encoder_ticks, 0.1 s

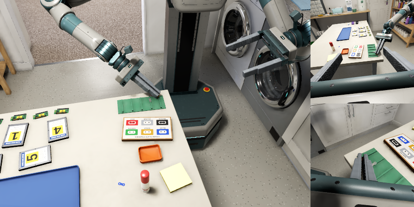R joints 13 75 -41 125 -89 23 -28, 493 -256 21, 45 71 -54, 81 -58 -9, 6. L joints 39 22 -19 111 -90 78 -29, 579 8 232, 7 -95 -31, -100 -9 4, 128. Torso joints 660. Camera 1232 -356 736, -69 9 -72, 12 99 1
2196,2902,1582,3465,1033,2305,1727,6,2493,2294,1829,3317,1029,2930,1721,128,660

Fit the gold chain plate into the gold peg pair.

2199,2906,1584,3470,1033,2308,1734,7,2493,2294,1829,3317,1029,2930,1721,128,660
